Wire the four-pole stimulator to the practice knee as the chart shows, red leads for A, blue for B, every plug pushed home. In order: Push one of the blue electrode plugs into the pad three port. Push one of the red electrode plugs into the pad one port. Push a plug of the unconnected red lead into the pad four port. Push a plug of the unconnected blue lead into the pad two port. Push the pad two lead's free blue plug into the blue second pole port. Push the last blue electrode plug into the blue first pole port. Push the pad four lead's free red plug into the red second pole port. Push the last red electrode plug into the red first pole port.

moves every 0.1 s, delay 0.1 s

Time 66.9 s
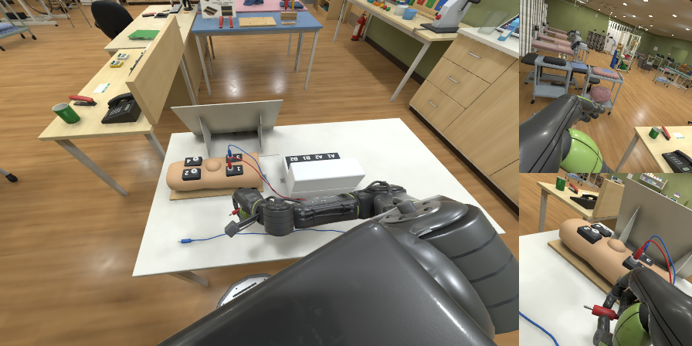C553 R479636311470595505457482588002t518534606i519556609m507545563r490543556l478542551e582607303 L364516272479553582598516515096t515512623i521394624m504394625r487393622l472396602e383529171 E473553

R456475497515484489500e437504522
R459475497516484489500e440496520
R462475499517485488500
R466476504518486487500
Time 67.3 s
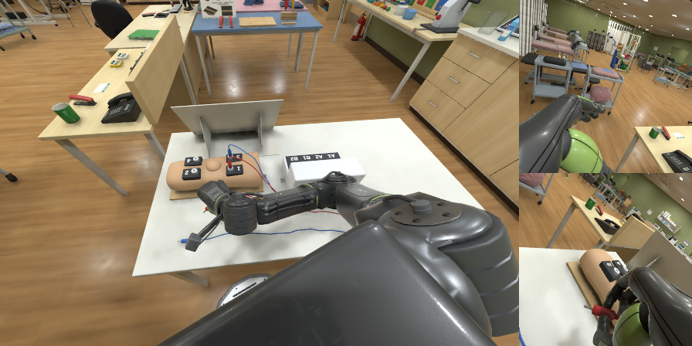C553 R459625311486596525432472567002t518534606i519556609m507545563r490543556l478542551e549608314 L364515272479553582598516515096t515512623i521394624m504394625r487393622l472396602e383529171 E473553

R471477509519486487500
R477478516519487487500
R482480523519488487500
R486483532519490487500t500508496e487471518
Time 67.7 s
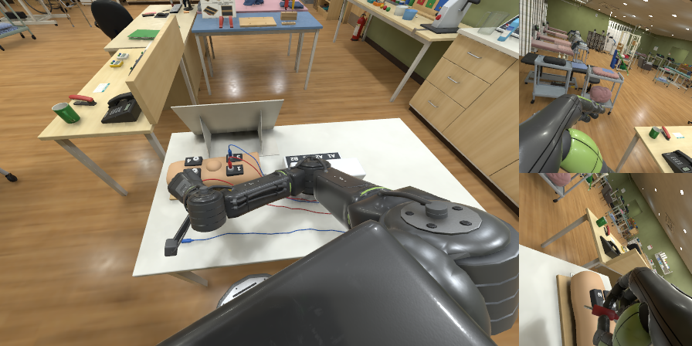C553 R449616319498587550415472544002t518534606i519556609m507545563r490543556l478542551e535598322 L364515272479553582598516515096t515512623i521394624m504394625r487393622l472396602e383529171 E473553

R491486541518491487500t500510495i502489494e495468519
R495488547517492487500t501512494i503487493
R498490552516493488500t501513493i503486492
R500492554515495489500t502515492i504485491
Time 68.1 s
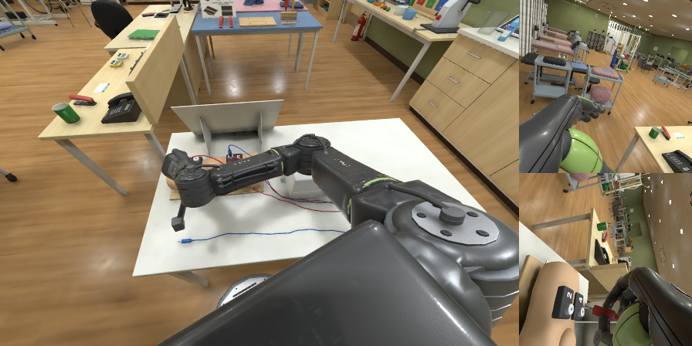C553 R445611339507570571406481527002t517534606i518556609m507545563r490543556l478542551e535586329 L364516272479553582598516515096t515512623i521394624m504394625r487393622l472396602e383529171 E473553

R502495557514495489500t502517491i504484489
R503498555512495490500t502517490i504483489e508481509
R504501553511496490500e506483507
R504503542510497491500
